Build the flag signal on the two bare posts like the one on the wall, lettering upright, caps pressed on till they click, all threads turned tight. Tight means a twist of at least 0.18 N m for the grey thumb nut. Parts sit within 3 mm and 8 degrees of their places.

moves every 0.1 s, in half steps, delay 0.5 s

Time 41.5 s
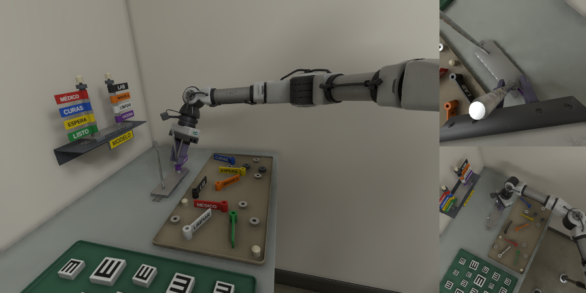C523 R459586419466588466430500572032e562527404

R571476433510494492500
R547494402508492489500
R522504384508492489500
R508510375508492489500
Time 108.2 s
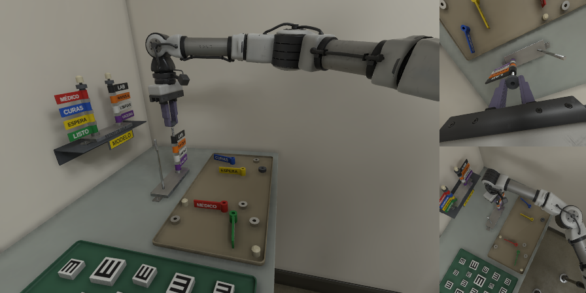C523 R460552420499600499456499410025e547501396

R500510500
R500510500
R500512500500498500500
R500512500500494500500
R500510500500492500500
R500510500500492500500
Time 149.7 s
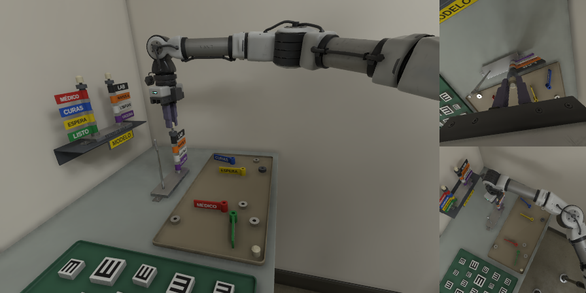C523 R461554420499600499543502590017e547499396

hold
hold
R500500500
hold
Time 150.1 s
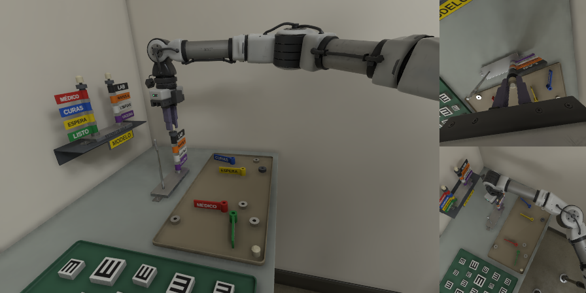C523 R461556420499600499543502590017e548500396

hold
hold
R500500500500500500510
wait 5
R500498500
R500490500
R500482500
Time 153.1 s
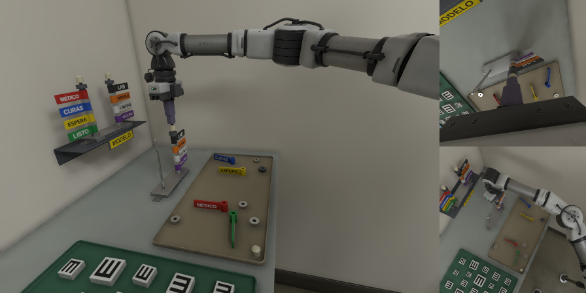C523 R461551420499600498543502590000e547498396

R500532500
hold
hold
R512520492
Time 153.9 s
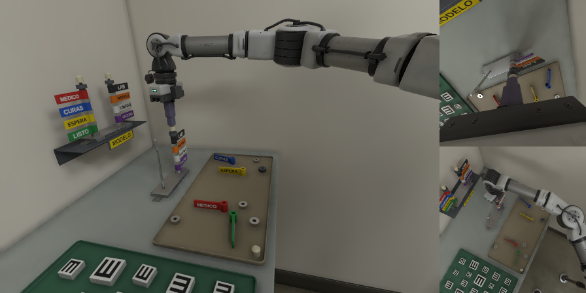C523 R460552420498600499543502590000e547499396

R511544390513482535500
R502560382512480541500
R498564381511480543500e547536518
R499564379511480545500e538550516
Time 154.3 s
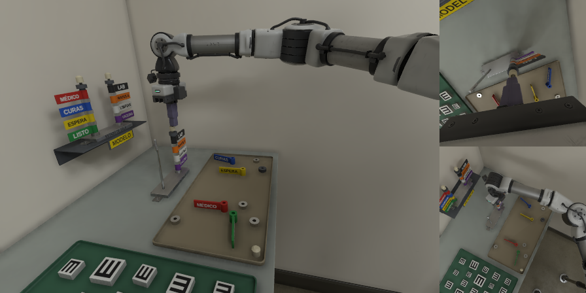C523 R464553416494600501542501591000e556497400

R498564381509480545500e526568514
R499564387506480542500
R499564398504482538500
R501558429503488527500
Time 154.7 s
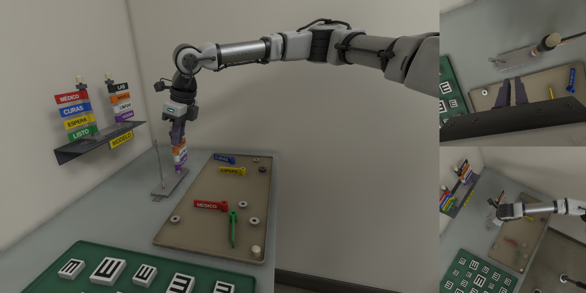C523 R468561392470595508530501595018e573499407

R499548465501494515500
R500536492
R500522500
R500512502
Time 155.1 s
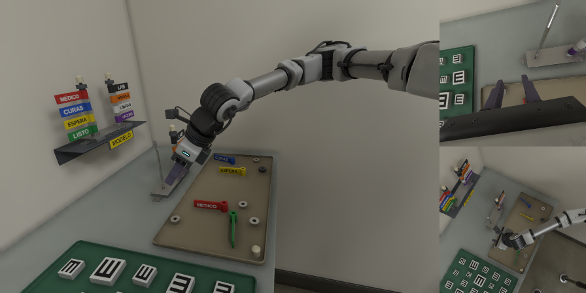C523 R468575367440579508516502599038e578513409

R500504502
hold
hold
R500514502
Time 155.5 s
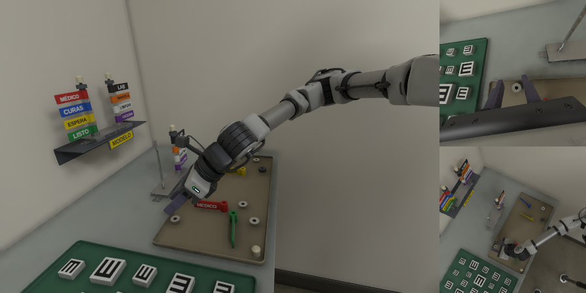C523 R468585357429571505510503599038e579528408

R500528502
R500534502500498500500e500516498
R500532500e498514498
R500522500
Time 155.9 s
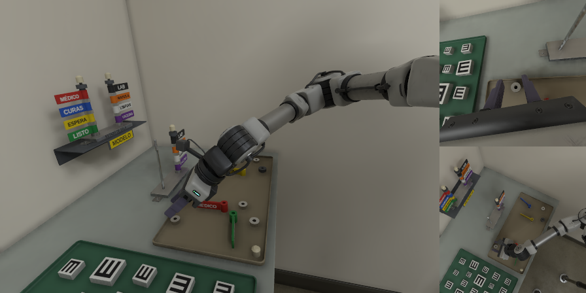C523 R468587357430571505510503599038e579529408

R500514500
hold
R500502500
hold
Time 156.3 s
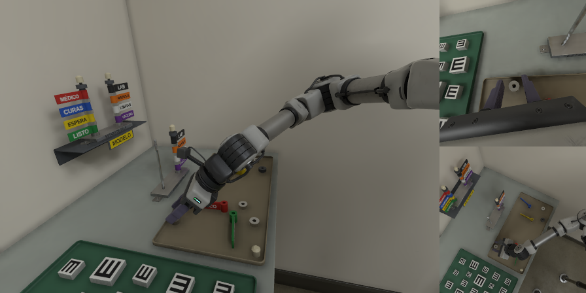C523 R468592357430571504509503600038e579532408

hold
R500500500500500500462
hold
hold
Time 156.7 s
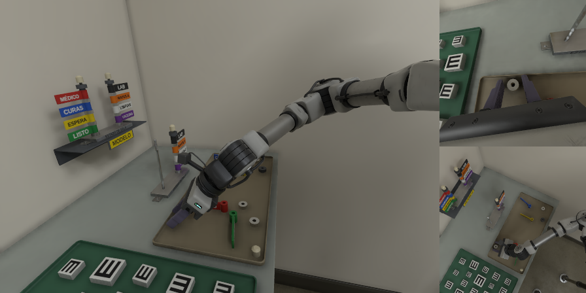C523 R468595357429571504509503600038e579534407

hold
hold
hold
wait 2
R500484500
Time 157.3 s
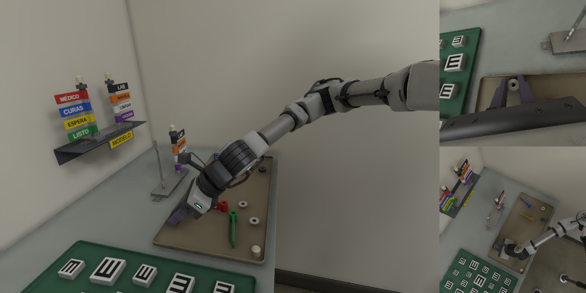C523 R468595357429571504509503600023e579534407

R500462502502502500500
R496434511502510500500e492460507
R489412522500520500500e483450505
R483404543500536500500e471452500
R475406562500552500500e458460495
R468408575500562500500e445460491
R466408583500566500500e436456485
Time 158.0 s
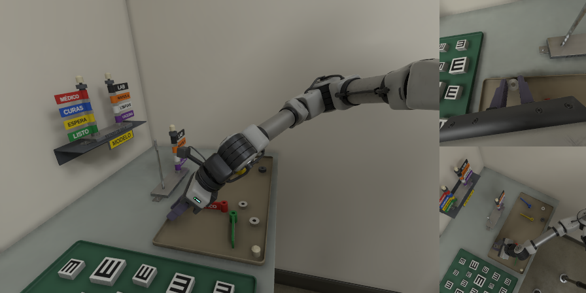C523 R468589358430571506510502599023e579532408

R466408583500568500500e429454479
R468410583500568500500
R469426579502566498500
R471450572502560498500
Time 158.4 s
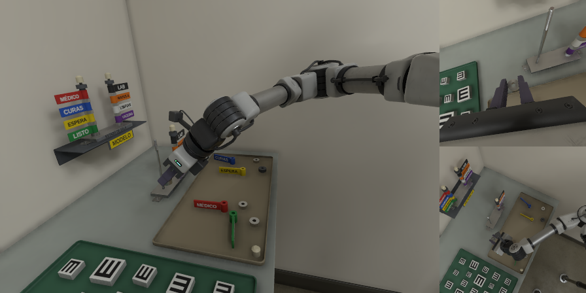C523 R463569368435571526540502592023e573522408

R481490543502536500500
R494522517502514500500
R499528506
R500518502
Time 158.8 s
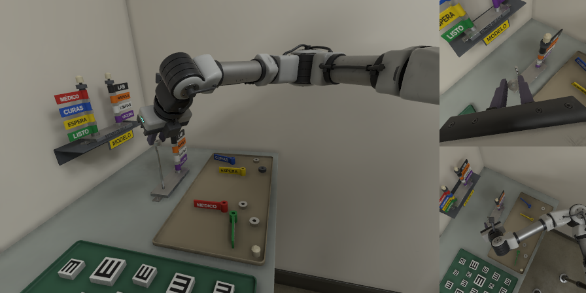C523 R456550387456572554579502561023e559513404

R500510500
hold
hold
hold
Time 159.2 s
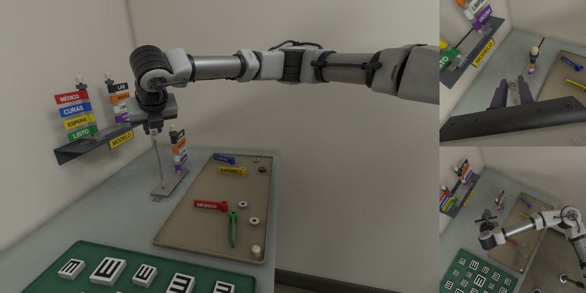C523 R453550395471572563591501542023e549510399

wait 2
R498502500
R498504502
R500508502
R500510500
R500512500
R500510500
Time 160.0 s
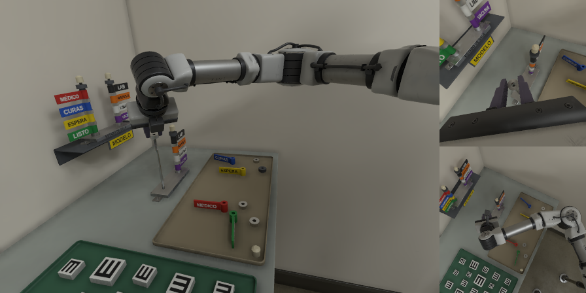C523 R453551395470572563591501542023e549511399

R500510500
R500510500
R500510500
R500510500
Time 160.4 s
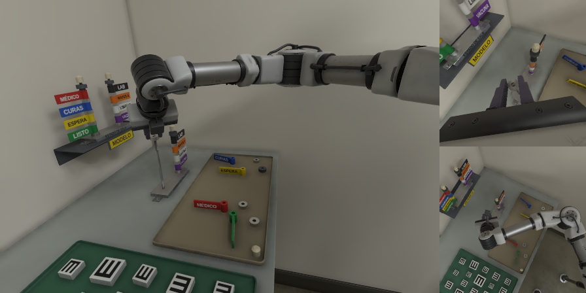C523 R453553395470572563591501542023e549512399

R500510500
R500512500
R500512500
R500510500
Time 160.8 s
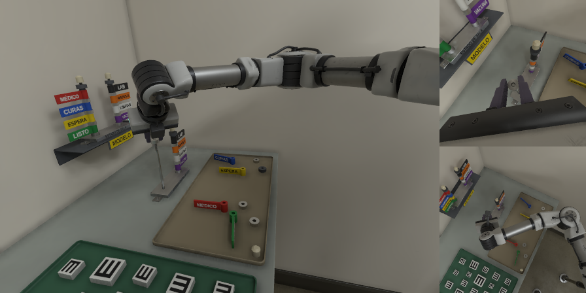C523 R453555395470572563591501542023e549513399

R500510500
R500510500
R500510500
R500508498
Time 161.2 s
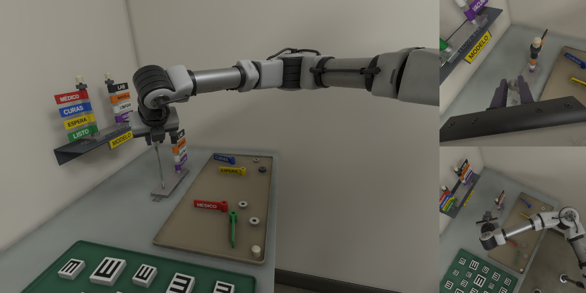C523 R453557395470572563591501542023e549514399

R499506496
R500504498
R503502505
R503504507
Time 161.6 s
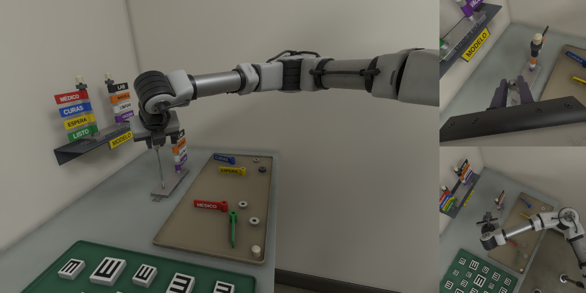C523 R453560395470572563591501542023e549516399

R498502502
R495502497
R496502497
R500504500
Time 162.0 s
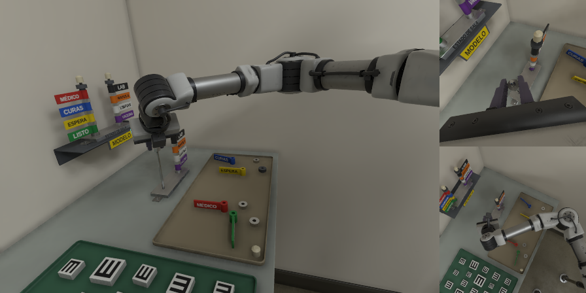C523 R453561394470572563591501542023e550516399

R502504502
hold
hold
R500518498
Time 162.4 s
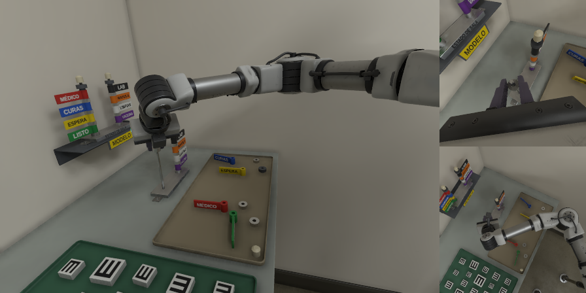C523 R453561395471572563591501542023e549516399

R501538496
R498556498
R498566500
R500572498
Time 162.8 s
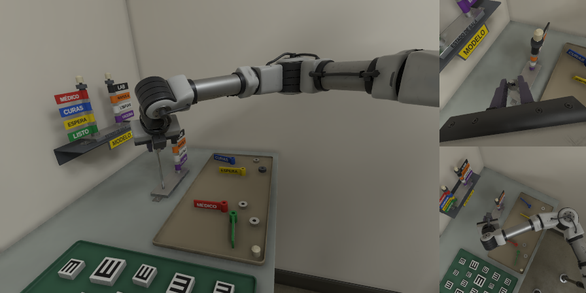C523 R453562395470572563591501542023e549517399

R500572498
R500572500
R500566500
R502552500
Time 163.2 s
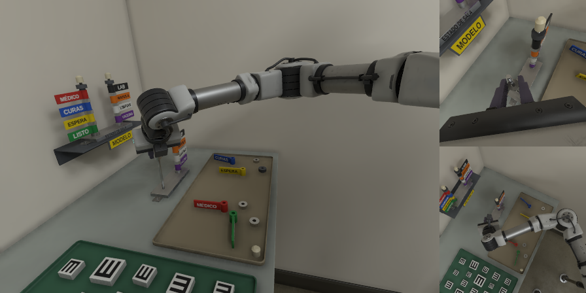C523 R453569394470572563591501542023e549520398

R502534498
R500520500
R500512500500500500510
hold
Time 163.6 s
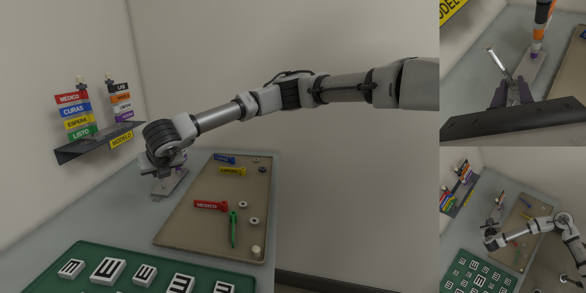C523 R453587394470572563591501542022e549530397

hold
hold
hold
hold
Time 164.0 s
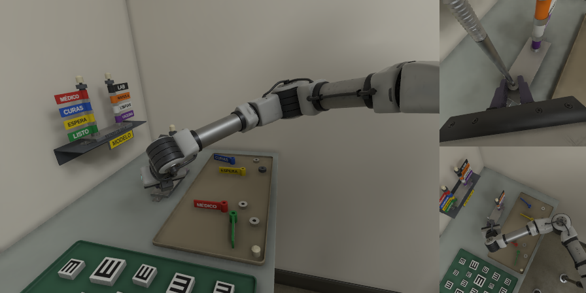C523 R453593394470572563591501542022e549532396

R506488489498500502500
R516476473496502499500
R536464452493506496500
R557460434487512495486e505480507
R579466426477520491500e508464512
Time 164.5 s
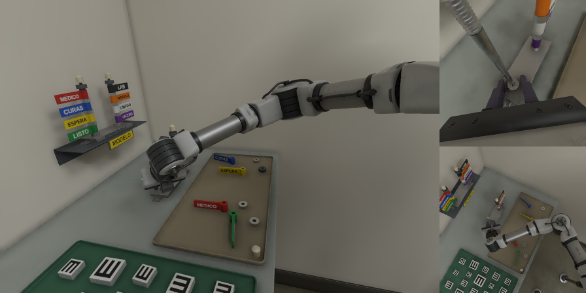C523 R453594394470572563591501542032e549533396

R594476423469528490500e511452515
R602480423466530489500e517448516
R604482422463532490500e523440517
R604484422463532492500e530436521
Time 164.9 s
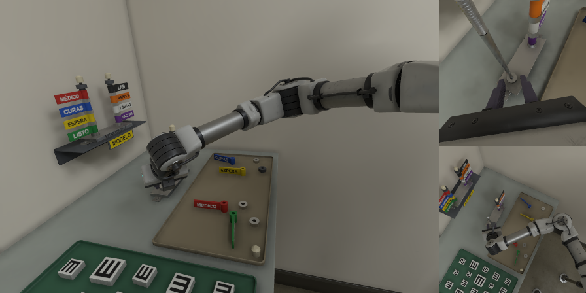C523 R457589388472574561592502540032e550532397

R604486422462532494500e543466521
R599492425464530497500e552504523
R587500434467526499500e553528519
R558518457478518497500
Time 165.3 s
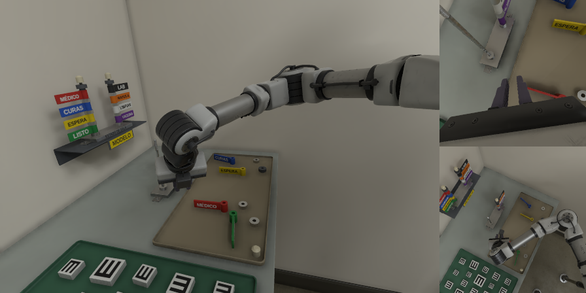C523 R479582370489588546598502520018e554519401

R526530481488508498500
R508532493
R500518498
R500508500
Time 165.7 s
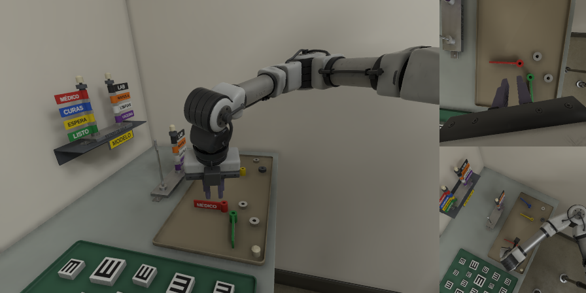C523 R498580356498597526600501500018e561515404

hold
hold
R500500500
R500502500
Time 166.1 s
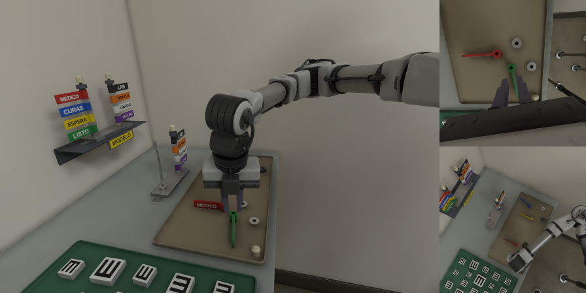C523 R506585350501599515600500493018e566521406

R500514500
R500528500
R500534500
R500532500
R500524500
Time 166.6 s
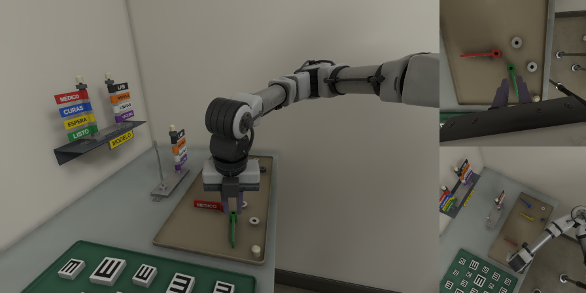C523 R506586350501599515600500493018e566522406

R500514500
R500506500
hold
hold
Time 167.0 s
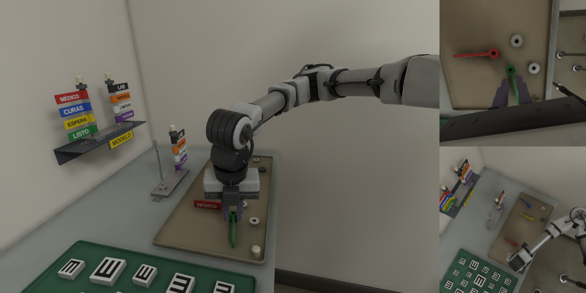C523 R506591350501599515600500492018e566524406

R500500500500500502482
hold
hold
hold
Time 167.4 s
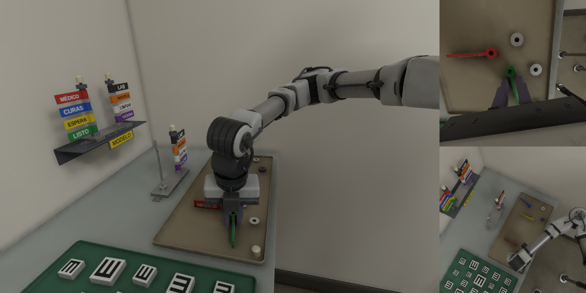C523 R506594350501599515600500492018e566526406

hold
hold
hold
hold
R500482500
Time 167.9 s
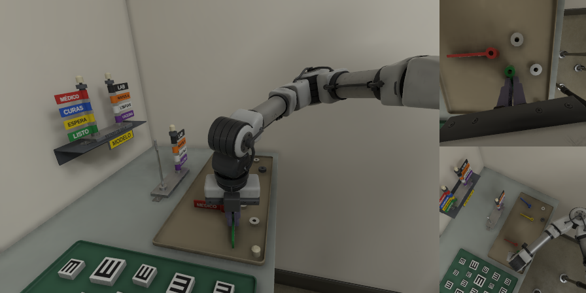C523 R506594350500599515600501492004e567526406

R498460502500502498500
R488432510
R473414521500502500500
R451410541500506500500
R431418557500508500500
R419424565500508500500
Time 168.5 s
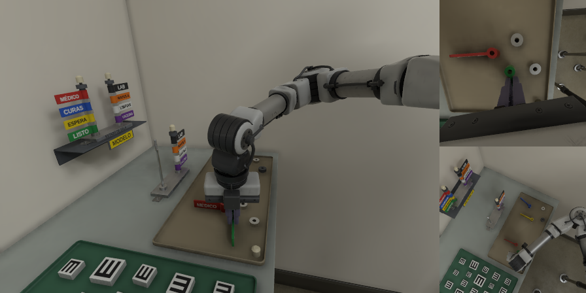C523 R506591350500599515600501492004e567525406

R416426568500510500500e472430486
R416426568502510500500
R414426568502508502500
R414430568500508502500
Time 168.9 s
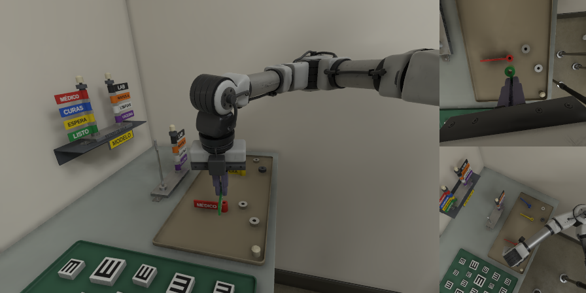C523 R498574356502599515599500489004e565516406

R412434568500510500500
R408452561502510500500
R406476548502508502500
R430504530
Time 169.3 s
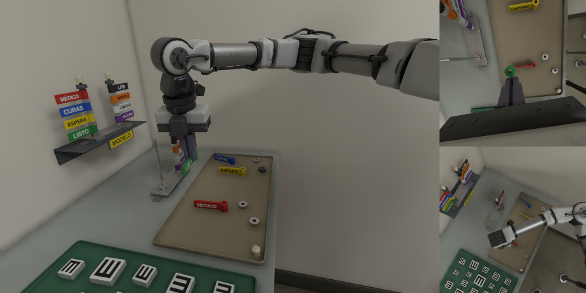C523 R480558371503599515598500482004e559504403

R460524514502502500500
R482526507
R495518503
R500510500
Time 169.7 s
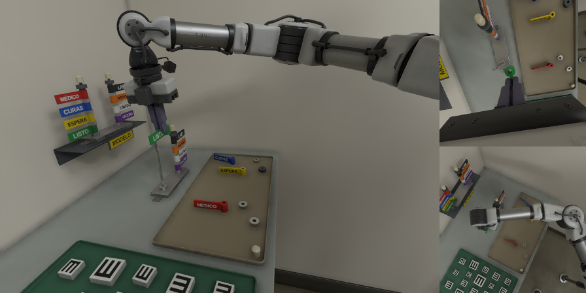C523 R460545385504599514597500476004e547497395

hold
hold
hold
hold
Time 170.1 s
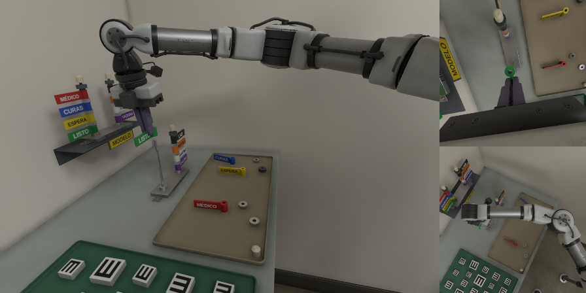C523 R452549388504599514597500474004e538499389

R500504500
R500508500
R500510500
R500512500
R500512500
R500510500
